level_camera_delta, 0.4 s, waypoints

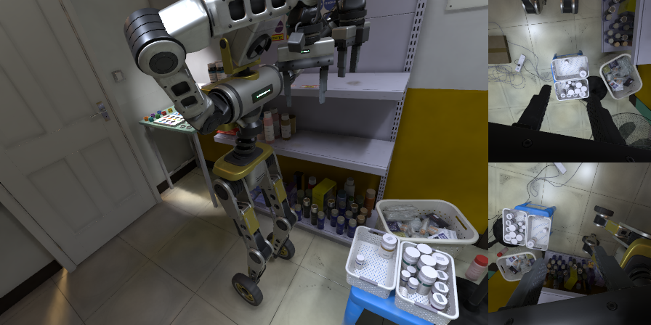R 116 185 533, 0 100 1, -99 0 15, 64. L 290 187 740, 0 100 0, 81 0 59, 49. Base. Camera 1448, -8 53 84, 99 15 0

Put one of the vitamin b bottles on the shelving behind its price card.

R500500501500500500500 L500500500500501500500 B577493398
